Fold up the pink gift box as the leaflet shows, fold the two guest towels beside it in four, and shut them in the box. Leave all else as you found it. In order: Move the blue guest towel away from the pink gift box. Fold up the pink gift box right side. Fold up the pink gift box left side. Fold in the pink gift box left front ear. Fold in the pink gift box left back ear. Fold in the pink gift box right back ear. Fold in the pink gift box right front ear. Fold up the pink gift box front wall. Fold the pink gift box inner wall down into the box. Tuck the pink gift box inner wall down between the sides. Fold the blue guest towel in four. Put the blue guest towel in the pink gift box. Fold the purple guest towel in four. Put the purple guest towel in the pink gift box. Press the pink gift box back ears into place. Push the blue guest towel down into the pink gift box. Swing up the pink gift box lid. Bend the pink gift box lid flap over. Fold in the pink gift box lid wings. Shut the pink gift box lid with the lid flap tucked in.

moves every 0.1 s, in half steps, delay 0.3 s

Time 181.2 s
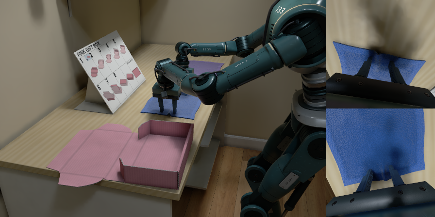C526 R517657616494599484405500532046e593606638 L501656569505598517405499532047e533598493

L500504500500500500497
hold
L500504500500500500497
hold
hold
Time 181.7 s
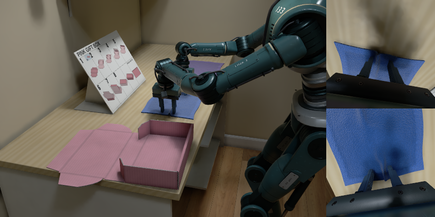C526 R517657616494599484405500532040e593606638 L501656569505598517405499532041e533598493

hold
R500504500498500499493 L500504500501500498497
L500504500501500498497
L501504498500500500497
hold
hold
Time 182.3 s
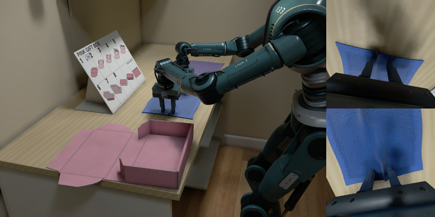C526 R517657616494598483405500532033e593606638 L501656569506598517405500532035e533598493

hold
R500504500500500500493 L500504500498500499497
L498504499498500499497
L498504499500500500497
hold
L501504498
